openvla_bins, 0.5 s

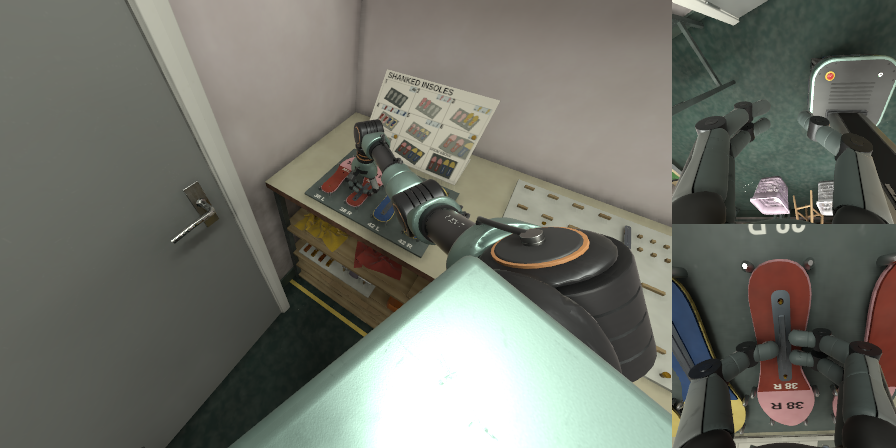R 92 -115 911, 0 61 79, -81 -46 35, 10, tips 0 -14 129, 12 13 131, -12 13 131. L -326 549 508, -9 68 72, 86 -31 40, 30, tips 0 24 145, 12 -23 147, -12 -23 147. Base. Head -36 52. Camera 1512, 0 -61 -79

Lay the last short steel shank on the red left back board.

128 128 128 128 128 128 40 128 125 128 128 132 128 128 132 128 128 128 128 128 128 128 61 128 128 128 128 128 128 128 128 128 128 128 128 128 128
